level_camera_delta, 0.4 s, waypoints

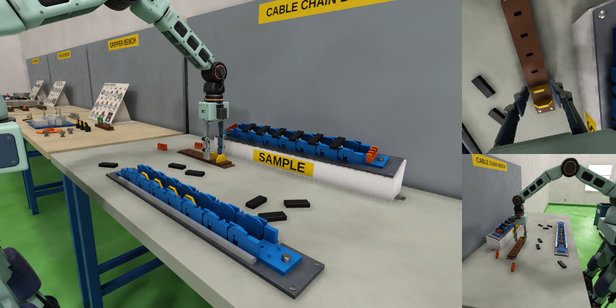R -57 245 920, 0 100 0, 70 0 71, 54. Base. Camera 282, 1 26 97, 100 -2 0

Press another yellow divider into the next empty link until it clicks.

R500504500500500500460 B500500500
